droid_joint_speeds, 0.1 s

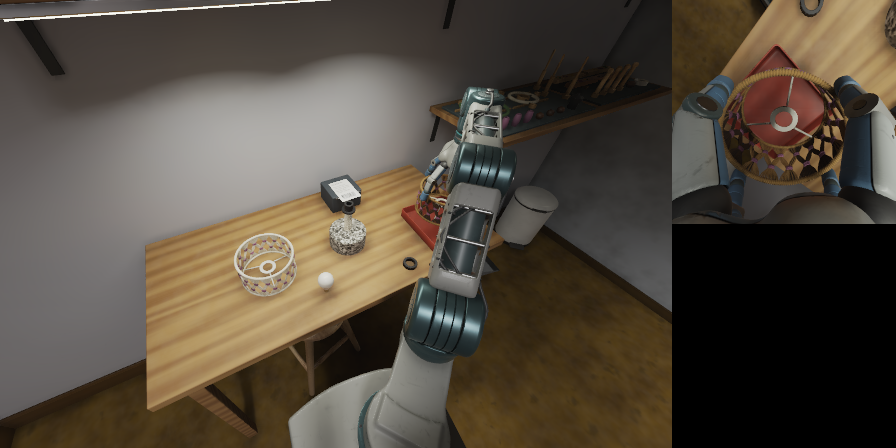R joints 44 -6 39 54 -4 86 -41, 563 -406 170, 0 1 -100, 99 12 0, 160, tips 0 -91 157, 90 0 158, 0 93 157, -93 0 157. Torso joints 524. Base. Head -18 45. Camera 18 137 699, 67 -22 -71, -31 -95 0

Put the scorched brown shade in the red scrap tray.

[0.02, 0.06, 0.29, -0.21, 0.04, -0.03, -0.03, 0.07, 0.000, 0.000, 0.000, 0.000, 0.000, 0.000, 0.000, 0.000, 0.000, 0.000, 0.000, 0.000, 0.000, 0.000, 0.000, 0.00, 0.00, 0.00]
